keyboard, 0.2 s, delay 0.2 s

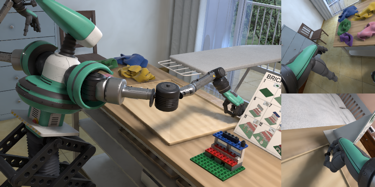R 468 685 1403, 0 100 1, 92 1 -39, 3, tips 18 33 106, 19 59 108, 6 44 64, -10 41 57, -22 42 51. L -570 430 1816, -2 100 -1, -35 -2 -94, 96, tips 15 12 123, 21 -106 124, 4 -106 125, -13 -107 122, -28 -104 102. Base. Camera 719, 2 39 92, 100 -5 0

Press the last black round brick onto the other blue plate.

R> r1 x3
